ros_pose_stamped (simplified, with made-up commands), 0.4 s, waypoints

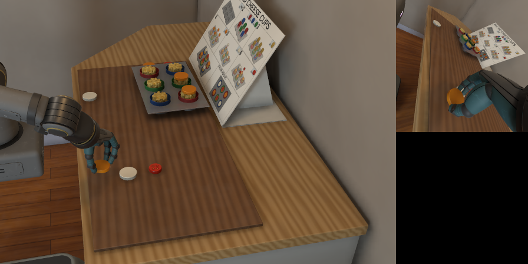R 314 -209 73, 0 0 -100, 72 70 0, 33, tips 13 15 104, 18 61 105, 3 60 105. Base. Camera 286 -1123 788, 22 79 -57, 97 -25 3
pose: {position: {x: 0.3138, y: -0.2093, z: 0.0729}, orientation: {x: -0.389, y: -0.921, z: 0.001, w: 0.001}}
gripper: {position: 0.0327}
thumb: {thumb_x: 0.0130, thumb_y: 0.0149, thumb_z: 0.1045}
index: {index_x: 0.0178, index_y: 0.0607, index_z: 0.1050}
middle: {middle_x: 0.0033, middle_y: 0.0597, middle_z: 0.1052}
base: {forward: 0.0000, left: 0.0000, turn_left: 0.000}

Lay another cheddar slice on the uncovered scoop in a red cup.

pose: {position: {x: 0.3769, y: -0.0533, z: 0.0997}, orientation: {x: -0.299, y: -0.954, z: 0.001, w: 0.002}}
gripper: {position: 0.0177}
thumb: {thumb_x: 0.0121, thumb_y: 0.0200, thumb_z: 0.1045}
index: {index_x: 0.0177, index_y: 0.0576, index_z: 0.1045}
middle: {middle_x: 0.0034, middle_y: 0.0586, middle_z: 0.1046}
base: {forward: 0.0002, left: 0.0001, turn_left: 0.000}
